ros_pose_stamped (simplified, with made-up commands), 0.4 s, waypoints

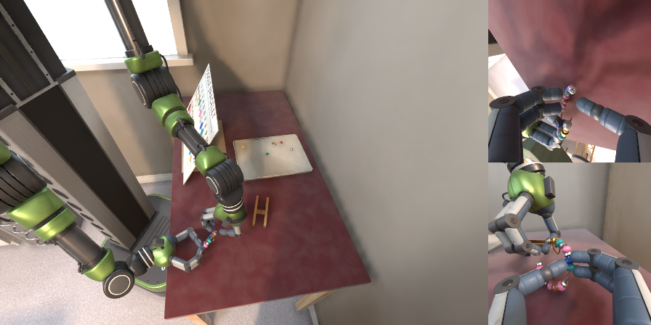R 448 -122 51, 91 41 -2, 41 -91 4, 4, tips 0 -11 129, 12 9 131, -12 11 130. L 456 -57 45, -37 -22 -90, 93 -3 -38, 17, tips 0 18 129, 12 -17 131, -12 -17 131. Base. Camera 625 -303 732, -20 61 -77, 94 35 2
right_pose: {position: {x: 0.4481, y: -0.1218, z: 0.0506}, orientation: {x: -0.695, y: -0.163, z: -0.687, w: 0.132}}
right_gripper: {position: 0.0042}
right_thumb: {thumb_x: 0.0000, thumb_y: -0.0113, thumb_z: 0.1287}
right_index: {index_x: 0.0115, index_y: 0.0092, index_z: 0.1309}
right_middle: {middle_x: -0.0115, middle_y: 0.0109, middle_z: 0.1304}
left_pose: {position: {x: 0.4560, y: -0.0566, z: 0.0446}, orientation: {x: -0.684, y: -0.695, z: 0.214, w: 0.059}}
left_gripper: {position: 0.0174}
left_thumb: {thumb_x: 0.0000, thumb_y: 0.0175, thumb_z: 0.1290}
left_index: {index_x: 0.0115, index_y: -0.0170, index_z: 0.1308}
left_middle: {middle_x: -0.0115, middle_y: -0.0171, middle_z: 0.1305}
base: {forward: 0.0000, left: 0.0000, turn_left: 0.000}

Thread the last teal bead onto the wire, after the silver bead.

right_pose: {position: {x: 0.4481, y: -0.1220, z: 0.0506}, orientation: {x: -0.695, y: -0.163, z: -0.687, w: 0.132}}
right_gripper: {position: 0.0000}
right_thumb: {thumb_x: 0.0000, thumb_y: -0.0072, thumb_z: 0.1269}
right_index: {index_x: 0.0115, index_y: 0.0068, index_z: 0.1295}
right_middle: {middle_x: -0.0115, middle_y: 0.0050, middle_z: 0.1274}
left_pose: {position: {x: 0.4798, y: -0.0179, z: 0.0581}, orientation: {x: -0.486, y: -0.850, z: 0.189, w: 0.072}}
left_gripper: {position: 0.0177}
left_thumb: {thumb_x: 0.0000, thumb_y: 0.0176, thumb_z: 0.1289}
left_index: {index_x: 0.0115, index_y: -0.0164, index_z: 0.1307}
left_middle: {middle_x: -0.0115, middle_y: -0.0173, middle_z: 0.1305}
base: {forward: 0.0000, left: 0.0001, turn_left: 0.000}
